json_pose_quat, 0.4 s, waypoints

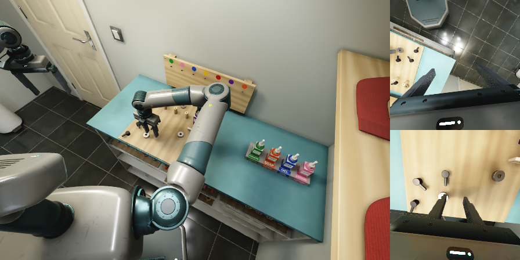R 537 -126 62, 0 -2 -100, -54 -84 1, 52. L 641 290 306, 0 0 -100, 0 100 0, 128. Base. Camera -26 -279 894, 56 -9 -82, -11 -99 4
{"right": {"position": [0.537, -0.126, 0.062], "rotation": [0.007, 0.959, -0.284, 0.003], "gripper": 0.052}, "left": {"position": [0.641, 0.290, 0.306], "rotation": [0.001, 0.001, -1.000, 0.000], "gripper": 0.128}, "base": [0.000, 0.000, 0.000]}

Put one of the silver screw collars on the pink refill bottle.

{"right": {"position": [0.551, -0.086, 0.053], "rotation": [0.002, 0.959, -0.282, 0.002]}, "left": {"position": [0.640, 0.290, 0.306], "rotation": [0.001, 0.000, -1.000, 0.000]}, "base": [0.000, 0.000, 0.001]}
